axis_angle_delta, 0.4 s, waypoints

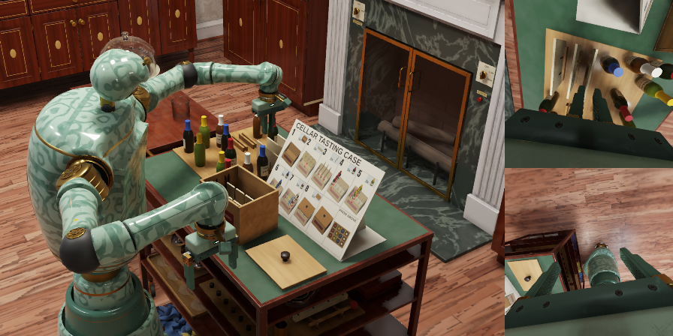R 420 -382 1040, 0 0 -100, -72 -70 0, 110. L 481 519 952, -1 0 -100, -79 -61 0, 16. Base. Camera 635 -1608 2072, -8 85 -51, 100 10 0

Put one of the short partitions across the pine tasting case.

right position: 0.0 0.0 0.0
left position: 0.0 -0.1 -8.4; rotation: -0.46 -0.41 -0.79 0.5
